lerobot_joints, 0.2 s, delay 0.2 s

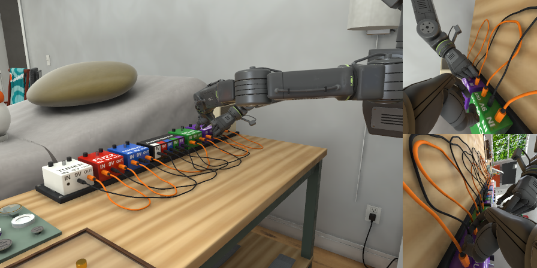R joints 80 14 -98 54 104 -25 -73, 705 5 803, 62 -1 -78, 1 100 0, 0, tips 15 31 91, 16 46 92, 5 38 55, -9 35 48, -18 35 44. L joints 87 32 -99 66 117 -30 -86, 705 114 859, 64 0 -77, 0 100 0, 7, tips 14 -25 90, 15 -54 92, 6 -36 63, -8 -34 56, -18 -33 50. Torso joints 622. Base. Camera -15 1040 1135, 59 -77 -25, -79 -61 -1
{"right_j1.pos": 79.8, "right_j2.pos": 13.8, "right_j3.pos": -98.0, "right_j4.pos": 54.0, "right_j5.pos": 103.9, "right_j6.pos": -25.4, "right_j7.pos": -72.8, "right_grip.pos": 0, "right_thumb_x.pos": 15.1, "right_thumb_y.pos": 30.8, "right_thumb_z.pos": 90.6, "right_index_x.pos": 15.7, "right_index_y.pos": 46.5, "right_index_z.pos": 92.0, "right_middle_x.pos": 5.3, "right_middle_y.pos": 37.7, "right_middle_z.pos": 54.6, "right_ring_x.pos": -8.9, "right_ring_y.pos": 35.5, "right_ring_z.pos": 48.3, "right_little_x.pos": -18.5, "right_little_y.pos": 34.6, "right_little_z.pos": 44.1, "left_j1.pos": 86.7, "left_j2.pos": 31.7, "left_j3.pos": -99.5, "left_j4.pos": 66.0, "left_j5.pos": 117.0, "left_j6.pos": -29.6, "left_j7.pos": -85.9, "left_grip.pos": 9, "left_thumb_x.pos": 14.2, "left_thumb_y.pos": -25.4, "left_thumb_z.pos": 90.2, "left_index_x.pos": 14.6, "left_index_y.pos": -53.6, "left_index_z.pos": 91.7, "left_middle_x.pos": 5.6, "left_middle_y.pos": -36.4, "left_middle_z.pos": 62.7, "left_ring_x.pos": -8.3, "left_ring_y.pos": -33.5, "left_ring_z.pos": 55.9, "left_little_x.pos": -17.8, "left_little_y.pos": -32.8, "left_little_z.pos": 49.7, "t1.pos": 622.1, "forward.pos": 0.0, "left.pos": 0.0, "turn_left.pos": 0.0}

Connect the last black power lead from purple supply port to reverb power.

{"right_j1.pos": 80.3, "right_j2.pos": 14.6, "right_j3.pos": -98.9, "right_j4.pos": 55.9, "right_j5.pos": 102.9, "right_j6.pos": -24.7, "right_j7.pos": -70.9, "right_grip.pos": 0, "right_thumb_x.pos": 14.9, "right_thumb_y.pos": 35.0, "right_thumb_z.pos": 88.5, "right_index_x.pos": 16.5, "right_index_y.pos": 42.4, "right_index_z.pos": 90.3, "right_middle_x.pos": 5.3, "right_middle_y.pos": 36.8, "right_middle_z.pos": 55.9, "right_ring_x.pos": -8.9, "right_ring_y.pos": 35.5, "right_ring_z.pos": 49.4, "right_little_x.pos": -17.5, "right_little_y.pos": 33.6, "right_little_z.pos": 45.1, "left_j1.pos": 86.9, "left_j2.pos": 32.0, "left_j3.pos": -99.7, "left_j4.pos": 66.5, "left_j5.pos": 116.8, "left_j6.pos": -29.4, "left_j7.pos": -85.5, "left_grip.pos": 9, "left_thumb_x.pos": 14.3, "left_thumb_y.pos": -25.5, "left_thumb_z.pos": 90.2, "left_index_x.pos": 14.5, "left_index_y.pos": -53.1, "left_index_z.pos": 92.0, "left_middle_x.pos": 5.6, "left_middle_y.pos": -36.4, "left_middle_z.pos": 62.9, "left_ring_x.pos": -8.3, "left_ring_y.pos": -33.5, "left_ring_z.pos": 55.8, "left_little_x.pos": -17.6, "left_little_y.pos": -32.7, "left_little_z.pos": 49.7, "t1.pos": 622.1, "forward.pos": 0.1, "left.pos": 0.0, "turn_left.pos": 0.0}
